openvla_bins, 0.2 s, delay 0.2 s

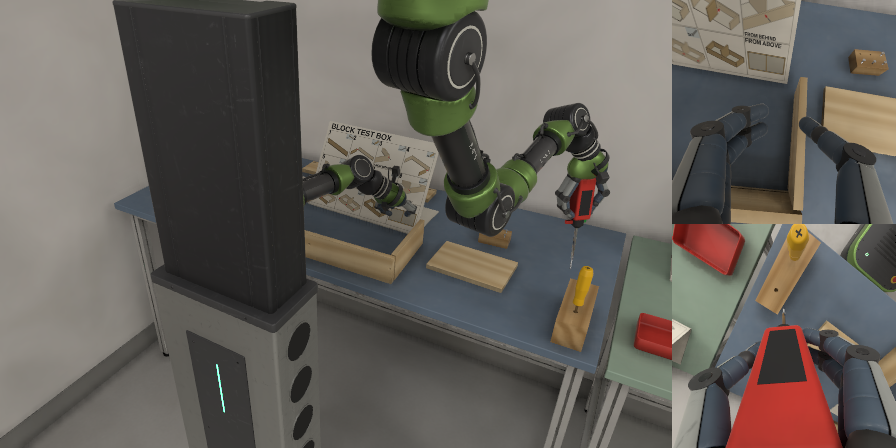R 588 -35 1297, 4 88 47, -99 9 -9, 35, tips 0 -26 144, 12 26 146, -12 26 146. L 179 -37 1540, 31 35 88, 89 23 -40, 33, tips 0 26 146, 12 -25 147, -12 -25 147. Base. Camera 905, -1 -86 -50

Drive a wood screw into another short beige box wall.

92 146 126 106 106 101 41 128 128 128 128 128 128 128 128 128 130 135 126 130 128 128 68 128 128 128 128 128 128 128 128 128 128 128 128
